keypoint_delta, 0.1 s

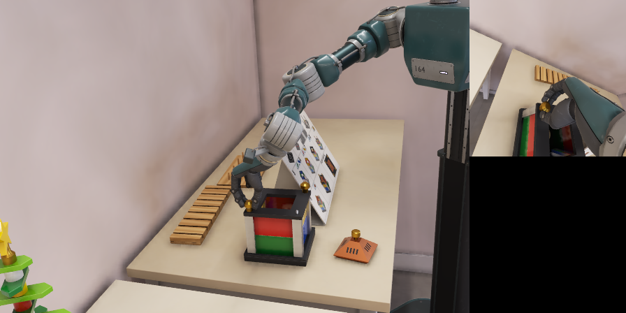R -13 554 1100, 0 100 -1, -76 1 64, 17, tips 14 31 124, 24 62 125, 6 63 125, -10 43 56, -22 42 51. Base. Camera 714, -3 36 93, 100 9 0

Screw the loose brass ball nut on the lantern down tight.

R500500499496500502506500499t501500500i500501500m500501500r500500500l500500500
